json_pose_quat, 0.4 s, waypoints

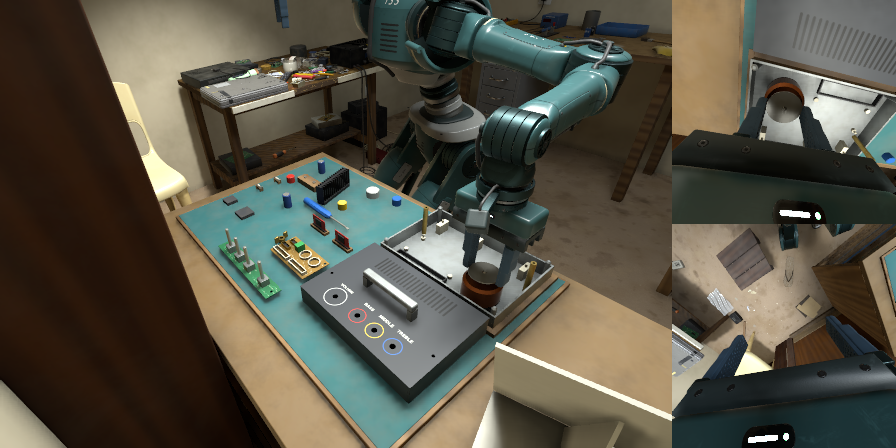R 357 -215 307, 0 0 -100, 0 100 0, 110. L 202 683 71, 1 1 -100, 41 -91 0, 47. Base. Camera 501 1058 477, -16 -80 -58, -97 24 -6
{"right": {"position": [0.357, -0.215, 0.307], "rotation": [0.000, 0.000, 1.000, 0.000], "gripper": 0.110}, "left": {"position": [0.202, 0.683, 0.071], "rotation": [0.002, -0.977, -0.212, -0.005], "gripper": 0.047}, "base": [0.000, 0.000, 0.000]}

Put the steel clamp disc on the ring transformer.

{"left": {"position": [0.202, 0.683, 0.061], "gripper": 0.036}}
